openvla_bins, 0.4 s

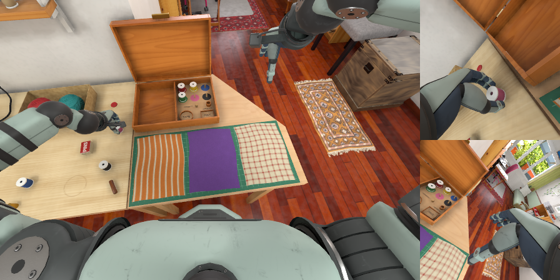R 145 -191 435, 0 47 88, 0 -88 47, 81, tips 13 -10 103, 18 89 104, 3 90 105, -11 90 102. L -378 -53 691, 0 47 88, 30 84 -45, 34, tips 13 -15 105, 20 -61 106, 5 -60 106, -8 -34 55. Base. Head 0 62. Camera 1363, 0 -47 -88

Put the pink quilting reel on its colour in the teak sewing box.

128 128 128 128 128 128 255 128 128 128 128 128 128 128 128 128 128 128 128 128 128 128 128 128 128 33 128 124 128 128 134 128 128 132 128 128 128 128 128 128 128 128 128
